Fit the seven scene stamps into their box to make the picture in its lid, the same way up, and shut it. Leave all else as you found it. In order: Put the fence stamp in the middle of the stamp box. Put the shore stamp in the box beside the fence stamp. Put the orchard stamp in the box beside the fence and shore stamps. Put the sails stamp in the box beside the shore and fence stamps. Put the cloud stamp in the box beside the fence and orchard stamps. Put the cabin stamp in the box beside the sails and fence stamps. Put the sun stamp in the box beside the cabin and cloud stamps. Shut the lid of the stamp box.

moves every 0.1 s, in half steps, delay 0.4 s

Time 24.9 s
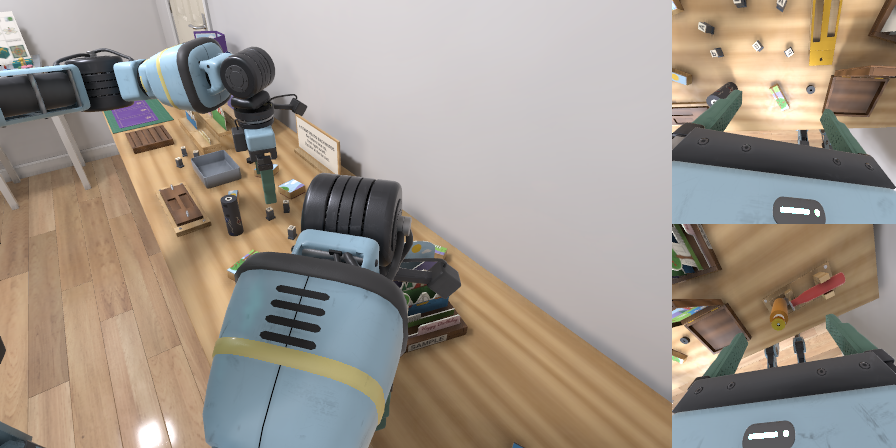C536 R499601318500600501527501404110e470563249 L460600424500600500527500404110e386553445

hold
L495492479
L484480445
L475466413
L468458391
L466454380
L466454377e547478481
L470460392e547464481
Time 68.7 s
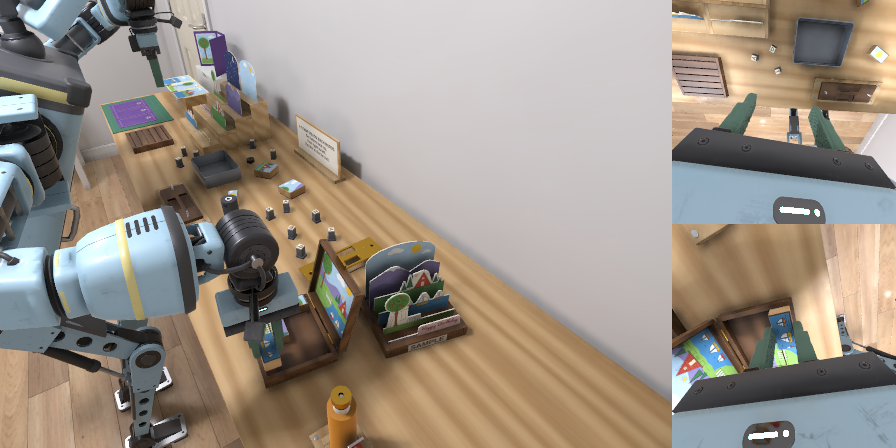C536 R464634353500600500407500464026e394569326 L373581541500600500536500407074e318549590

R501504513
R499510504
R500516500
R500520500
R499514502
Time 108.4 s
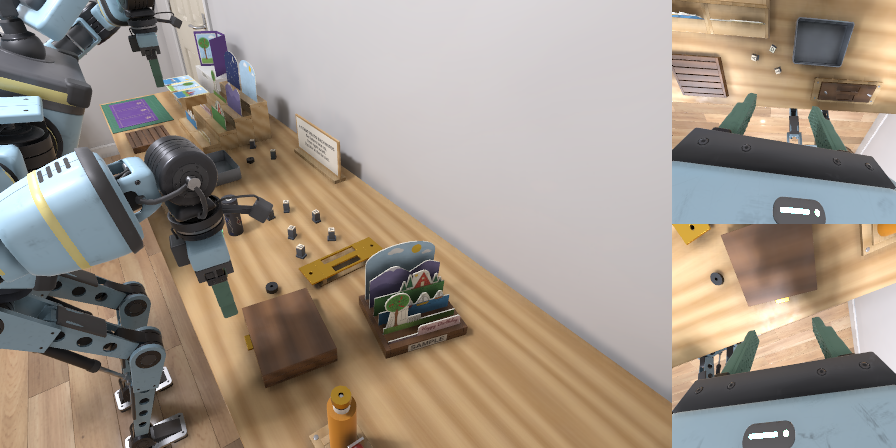C536 R450610361505600502536500407075e382564322 L373581541500600500536500407074e318549590

done
